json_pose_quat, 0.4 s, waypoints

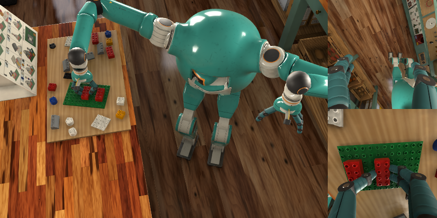R 311 -529 842, 1 -4 -100, 16 -99 4, 25, tips 0 -21 144, 12 22 146, -12 22 146. L 370 297 1032, 1 0 -100, 0 -100 0, 126, tips 0 75 145, 12 -74 147, -12 -74 147. Base. Camera 1152 112 2158, -53 -17 -83, -29 96 -1
{"right": {"position": [0.311, -0.529, 0.842], "rotation": [0.020, 0.996, 0.082, 0.003], "gripper": 0.025, "thumb": [0.000, -0.021, 0.144], "index": [0.012, 0.022, 0.146], "middle": [-0.012, 0.022, 0.146]}, "left": {"position": [0.370, 0.297, 1.032], "rotation": [0.000, 1.000, 0.000, 0.003], "gripper": 0.126, "thumb": [0.000, 0.075, 0.145], "index": [0.012, -0.074, 0.147], "middle": [-0.012, -0.074, 0.147]}, "base": [0.000, 0.000, 0.000]}

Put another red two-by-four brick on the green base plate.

{"right": {"position": [0.311, -0.529, 0.830], "rotation": [0.038, 0.996, 0.082, 0.003], "gripper": 0.010, "thumb": [0.000, 0.005, 0.132], "index": [0.012, 0.000, 0.138], "middle": [-0.012, 0.001, 0.138]}, "left": {"position": [0.371, 0.296, 1.032]}}
